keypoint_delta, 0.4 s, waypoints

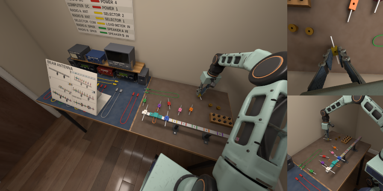R 426 614 514, 1 100 1, -100 1 0, 19. Head 33 52. Camera 676, 0 78 62, 100 0 0

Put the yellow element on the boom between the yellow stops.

R394440395492499495508499503 E499500
